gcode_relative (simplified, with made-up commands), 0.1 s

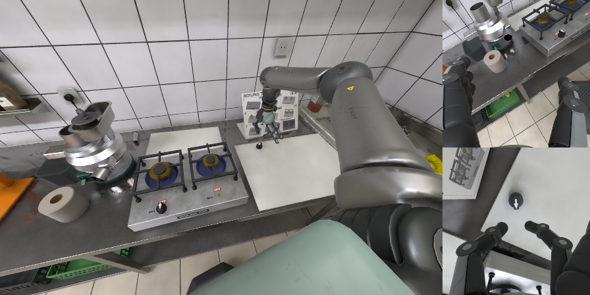R 616 -490 950, -2 0 -100, -91 -41 1, 25, tips 0 -22 145, 23 103 129, 0 21 146, -23 102 129. L 279 476 1160, 73 -46 -51, -65 -70 -30, 126, tips 0 76 145, 23 -74 147, 0 -74 147, -23 -74 147. Base. Head -24 45. Camera 128 -33 1472, 65 -28 -71, -40 -92 0

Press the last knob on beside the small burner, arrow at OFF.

T1 G91 G1 X1.0 Y-2.7 Z-9.1 A0.0 B-0.1 C-0.4 S25.2
